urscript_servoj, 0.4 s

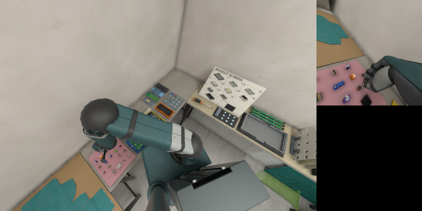R joints -65 49 119 -27 12, 264 478 885, -9 10 -99, 57 82 3, 4, tips 15 37 124, 24 57 125, 6 56 126. Torso joints 745. Base. Camera 9 151 1683, 51 -18 -84, -32 -95 0
servoj([-1.1278, 0.8504, 2.0717, -0.4691, 0.2088])
rq_move(244)
set_thumb([0.015, 0.037, 0.124])
set_index([0.024, 0.057, 0.125])
set_middle([0.006, 0.056, 0.126])
set_torso([0.745])
set_base([0.000, 0.000, 0.0000])

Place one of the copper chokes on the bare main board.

servoj([-1.1270, 0.8501, 2.0736, -0.4714, 0.2076])
rq_move(255)
set_thumb([0.015, 0.044, 0.122])
set_index([0.023, 0.054, 0.124])
set_middle([0.006, 0.053, 0.124])
set_base([-0.080, 0.005, -0.1238])
